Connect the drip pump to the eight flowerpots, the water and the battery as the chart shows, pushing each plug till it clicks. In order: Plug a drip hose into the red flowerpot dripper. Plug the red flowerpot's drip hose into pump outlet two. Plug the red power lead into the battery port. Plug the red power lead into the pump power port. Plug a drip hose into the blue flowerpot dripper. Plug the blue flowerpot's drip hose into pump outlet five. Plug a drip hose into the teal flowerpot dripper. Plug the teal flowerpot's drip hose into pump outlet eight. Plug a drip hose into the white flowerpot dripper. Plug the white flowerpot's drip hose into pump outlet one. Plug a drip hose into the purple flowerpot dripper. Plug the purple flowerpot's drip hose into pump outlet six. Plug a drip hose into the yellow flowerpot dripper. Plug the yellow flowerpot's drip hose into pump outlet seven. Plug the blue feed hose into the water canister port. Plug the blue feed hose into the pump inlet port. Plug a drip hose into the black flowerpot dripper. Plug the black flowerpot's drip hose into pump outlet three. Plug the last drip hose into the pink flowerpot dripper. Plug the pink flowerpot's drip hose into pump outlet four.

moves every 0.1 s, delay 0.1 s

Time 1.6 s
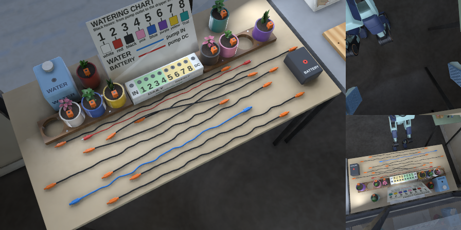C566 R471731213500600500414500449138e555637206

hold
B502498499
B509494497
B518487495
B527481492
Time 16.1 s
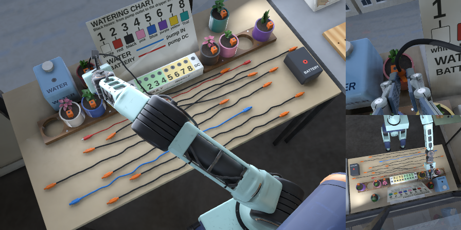C566 R422756406463570561586501551014e491651310

hold
hold
hold
hold
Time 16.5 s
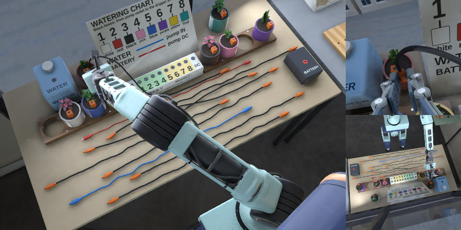C566 R422756406463570561586501551014e491651310

hold
R487504502
R476508505499500500500
R478508511
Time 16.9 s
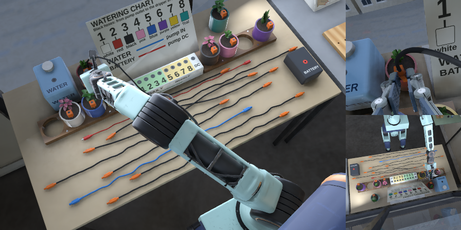C566 R419757407463570561586501551014e491653312

R487503515
R494500511
R497500506
R498502502
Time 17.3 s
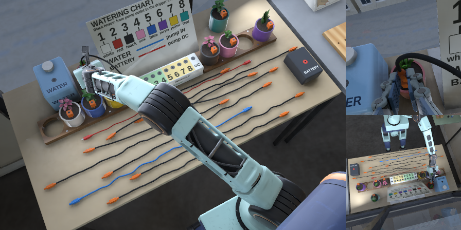C566 R414758412463571560586501551014e493658321

R499503500
R500503500
R500504500
R500507500
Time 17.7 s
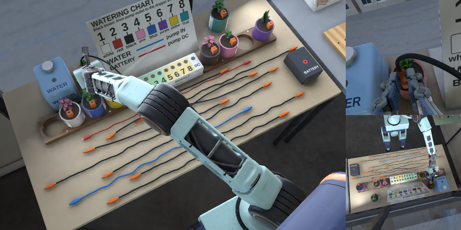C566 R413759412463571560586501551014e493660321

R501510500
R501512500
R501513500
R501515499
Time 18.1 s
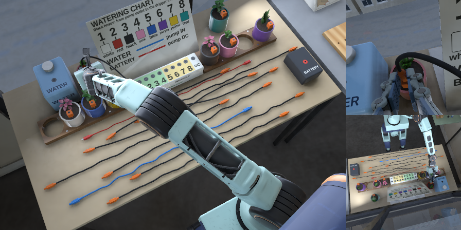C566 R413761412462570561586502551014e491661320

R501516499
R501516499
hold
hold
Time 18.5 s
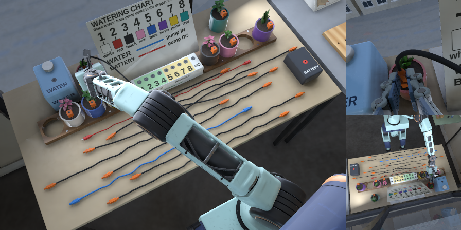C566 R413762412462569561586502551014e490662319

R501512499
R501508499
R500501500
R500498500
R500498500
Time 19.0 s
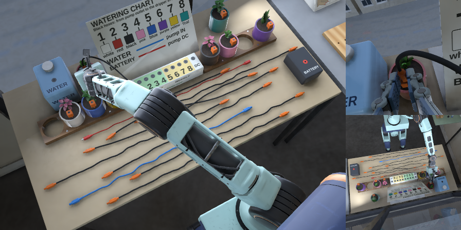C566 R413762412463570561586501551014e491662320

R500498500
hold
hold
R500498500501500500510
R500498500501500500507
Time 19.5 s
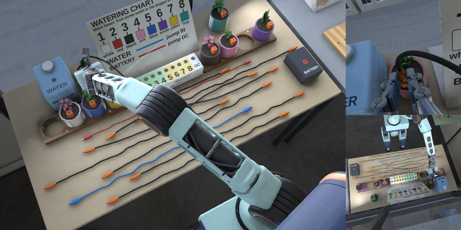C566 R413762412463571560586501551014e492661322

R500498500500500500500
hold
R501494498
R503481494
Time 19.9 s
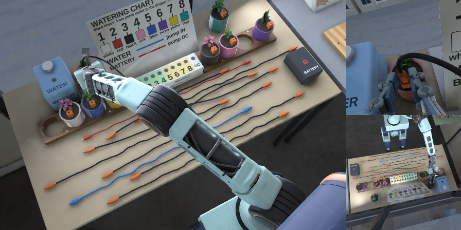C566 R413761412463571560586501551021e492661321

R508467487
R515461477
R523469466500500499503
R533485458
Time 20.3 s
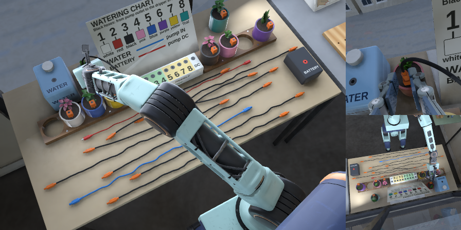C566 R417749407463570561586501551021e496649316

R544495459500503499500
R553496466500506500500
R554495473500516500500
R549498480499531499500e505490473
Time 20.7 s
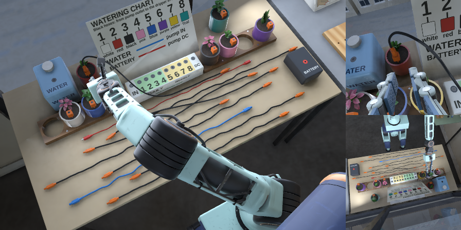C566 R434744390465570562587501549024e493638289

R540503485498542498500
R533505488496546498500
R529504490495546499500
R529504491494546501500
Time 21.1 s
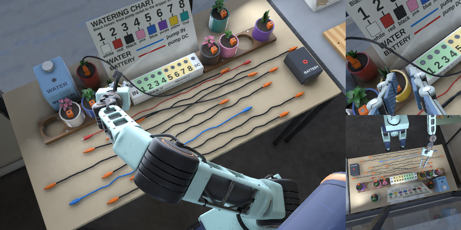C566 R452744383501572569600502496024e494636283

R528504492494546502500
R528504494493546503500
R530504495493547505500
R532504497493547507500e498518536
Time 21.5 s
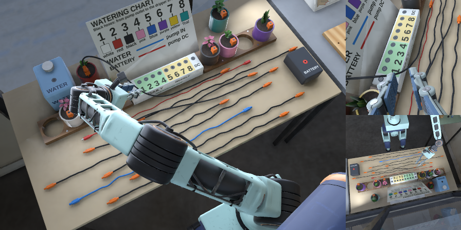C566 R464745379540578548575502434024e490644293

R533504499494546509500
R534504501496544510500
R536503504497544512500
R535503506499544513500
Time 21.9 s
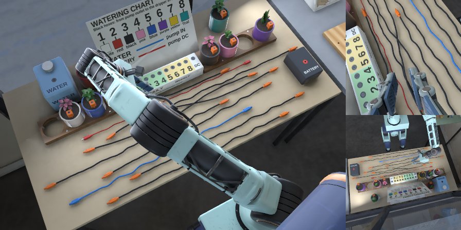C566 R478746379548587509516501401024e492649308

R535503508502544514500
R534504510505543514500e526483514
R534503512508543514500e525481508
R532503514510543513500
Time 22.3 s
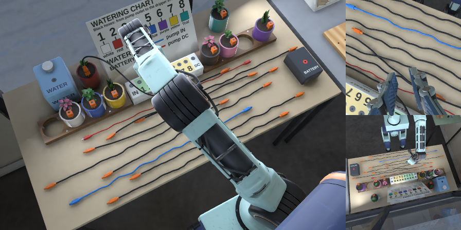C566 R493748382526595486452500412024e503643318

R530503517513542511500
R526504518515541509500
R522504518517541507500
R521504520519541505500e498490482
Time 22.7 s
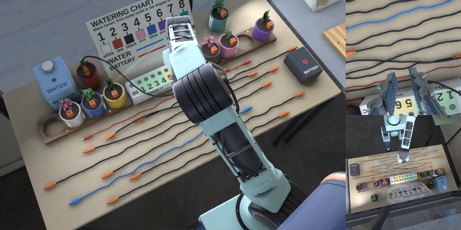C566 R506749389502600495409500458024e513634318

R518505520521540501500
R515507520522541498500
R513508520521539494500
R513510521521539490500
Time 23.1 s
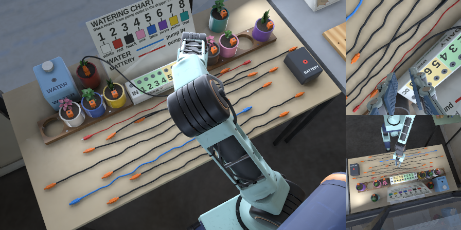C566 R515752398504597525402499520024e508633309

R511512522521538487500
R510513523519536485500e442586487
R515520525516533484500e463584507
R523531528512527485500e481581524
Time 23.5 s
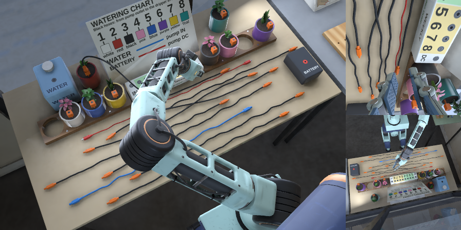C566 R521757407539584539429500570024e482660301

R525536525508518489500
R521532517504509495500
R513521508
R505509502
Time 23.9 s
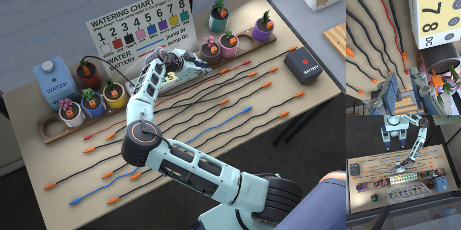C566 R530771417563571533453501588024e478689312

hold
R499500500
hold
R506503504500498500476
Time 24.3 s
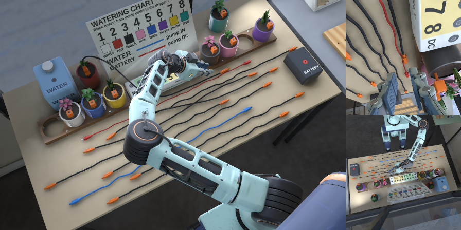C566 R532773418562571534452500588024e478690313

R517509512500496500500
R527514518500495500500
R530516520500494500500
R529516520500494500500
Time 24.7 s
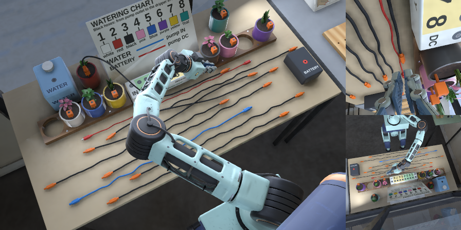C566 R538776422560571536448500586000e481690318

R529515520500493500500
R528516519500493500500
R529515519501494500500
R527517517501495501500
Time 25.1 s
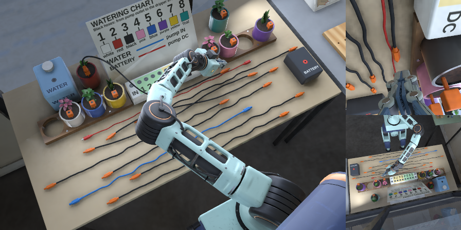C566 R551784431557571542440501580000e487691328

R522520513500496501500
R516519509500497500500
R509516505
R504511502500498500500
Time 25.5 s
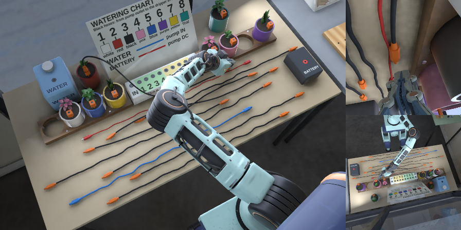C566 R561792437554571545436500577000e494695337

R501507500500497500500
R501504498500499500524
R501502497500504500500
R501500496500507500500
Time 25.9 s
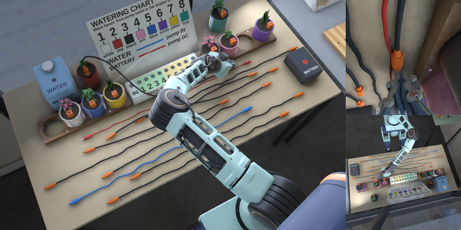C566 R562795437553571546434500575000e495696338

R501500495500506500500
R495500493500506500500
R485500490500507500500
R476500488500508500500
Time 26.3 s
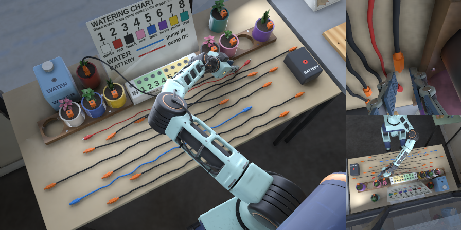C566 R562795435557571541441500581024e493700336

R475500488500507500500
R481501491500504500500
R490501496
R496502498
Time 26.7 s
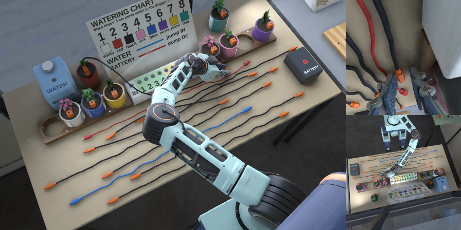C566 R552795430561571536449500586024e489703330

hold
hold
R500502500500500500490
R500502500500500500490
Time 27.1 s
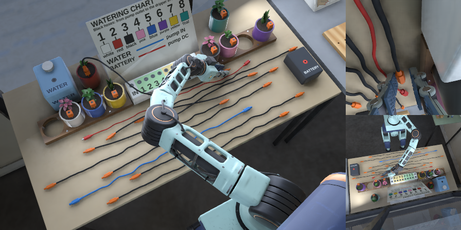C566 R551795430561571536449500586024e488704330

R500502500499500501490
R500501500499500501491
R500501500500500500493
R500501500500500500493
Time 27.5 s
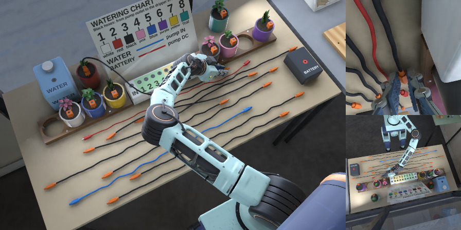C566 R551795430561571536449500586014e488703330

R501501500500500500494
R501501500500500500494
R501501500500500500494
hold
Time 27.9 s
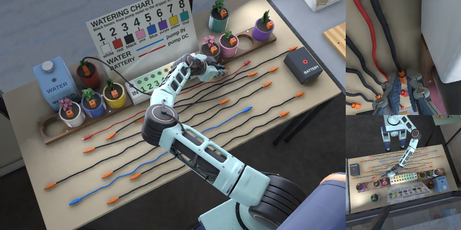C566 R551795430561571536449500586012e488704330

hold
R501490499
R500476499
R498458500499501501500e497473497
R498446499498504503500e500461497
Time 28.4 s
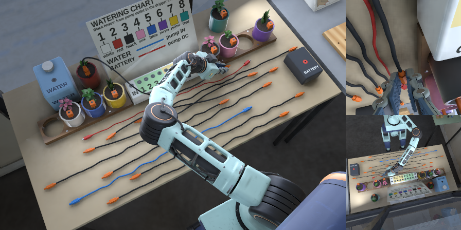C566 R551789429560571536449500586012e488700329

R493440497496509508500
R488444495493515514500
R481461491491521521500
R474475487491525526500
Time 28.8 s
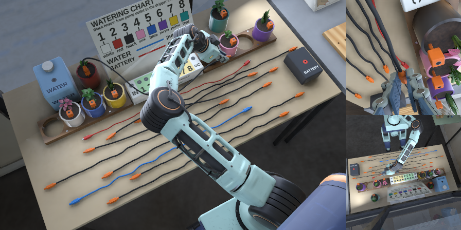C566 R547765427553582521464499593012e491680330

R468485483493526529500
R464488480496527531500
R463487478499526530500
R463484477502526529500e514462488
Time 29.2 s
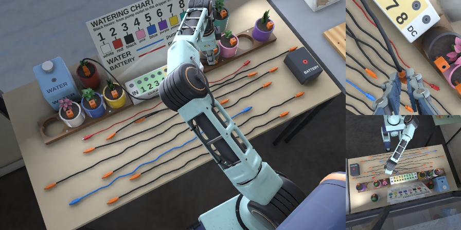C566 R533758420517599501503499600012e504664337

R461483474505526529500
R460486473507525527500
R459490472509525526500
R460495472511524524500e512460464
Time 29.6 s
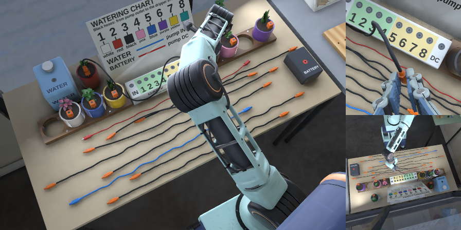C566 R516751409477597511541499591012e509645328

R466500475512521520500e514467470
R473504479511517515500e513476479
R475507482510515513500e505487484
R472514481509514511500e484503485
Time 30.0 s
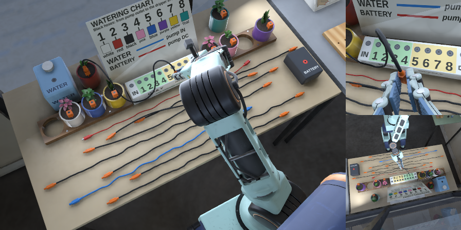C566 R502752398458583537566500575012e515630315

R468522482509512510500e455525480
R466526487509510508500e436544473
R462527502506506504500e444548479
R460528514
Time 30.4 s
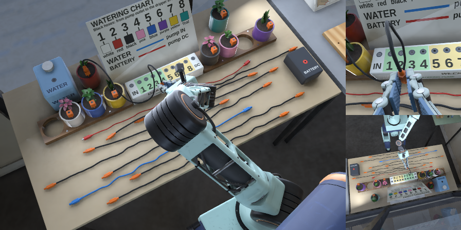C566 R488762391456572554577500563012e499639306

R469523519
R482512517
R491504510
hold
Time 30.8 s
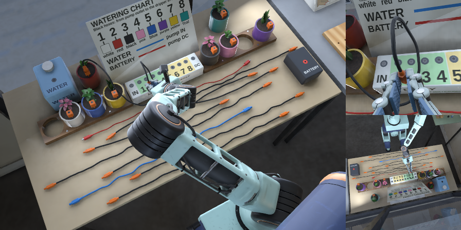C566 R476770399456571555578500563012e489652307

hold
hold
hold
R499501516503500502500
R498504530505500504500
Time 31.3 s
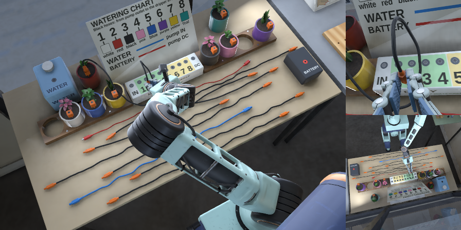C566 R476770400455571555578500563012e489652307

R494508528503500504500
R491509519
R492508509
R496507504e494511499
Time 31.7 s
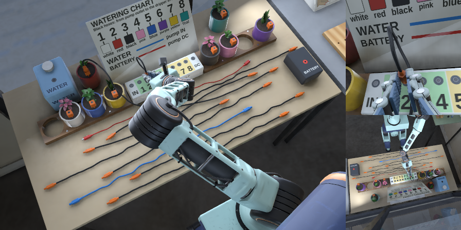C566 R473773410453567558578501562012e488660314

R498505502501500500500e495508498
R499504500e497504499
R500503500
R500505500
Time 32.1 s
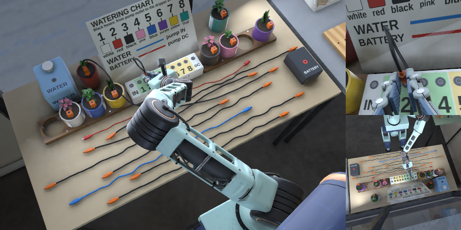C566 R472775411453566558578501562012e487663314

R500508500
R500509500
R501510499
R501511499
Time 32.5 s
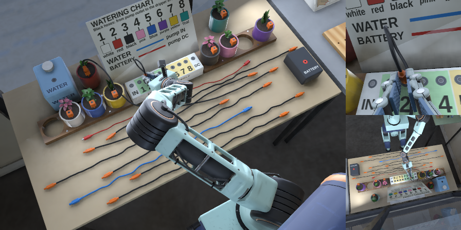C566 R472777411452565559578501562012e486665315

R501512499
R501513499
R501513499
hold
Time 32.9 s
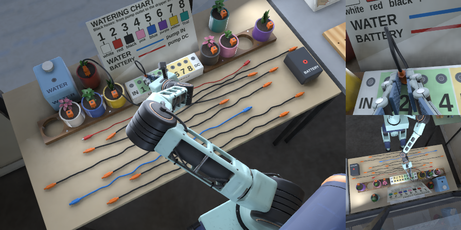C566 R472779411452565559578501562012e485668316

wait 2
R500503499
R500498500
R500497500
hold
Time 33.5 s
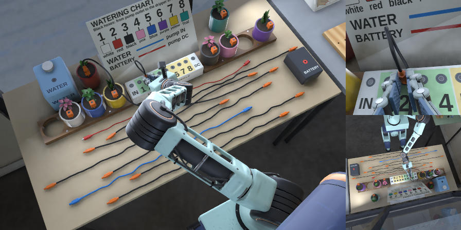C566 R472779411453566559578501562012e486667316

hold
R500498500500500500510
R500498500500500500509
hold
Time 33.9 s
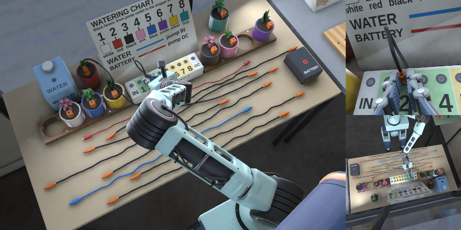C566 R472779411453566558578501562014e486666316

hold
R502496497
R507487491
R514478483e502479485
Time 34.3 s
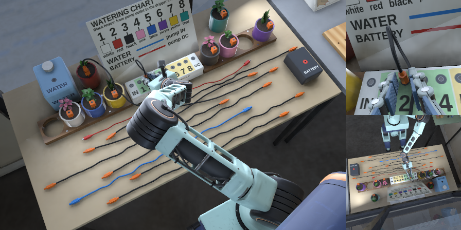C566 R472778411453566558578501562021e486665315

R523471472
R530468468498497497503
R537469470493492493500
R539474477488487490500e541452505
